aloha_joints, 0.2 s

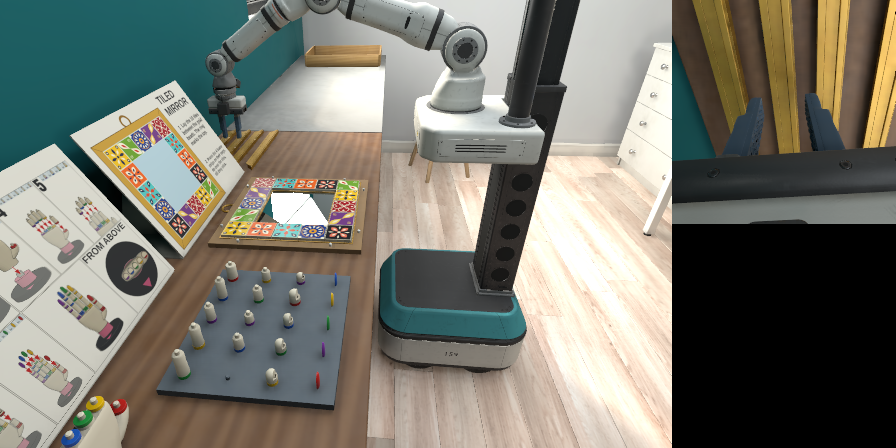R joints 2 65 60 0 55 88, 764 -24 49, 0 0 -100, -100 0 0, 36. Torso joints 505. Base. Camera 262 1230 502, 11 -84 -53, -99 -11 -3
[0.033, 1.131, 1.044, -0.004, 0.967, 1.539, 0.33, 0.505, 0.000, 0.000, 0.000]

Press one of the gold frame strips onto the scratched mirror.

[0.019, 1.158, 1.041, -0.001, 0.944, 1.552, 0.33, 0.505, 0.000, 0.000, 0.000]
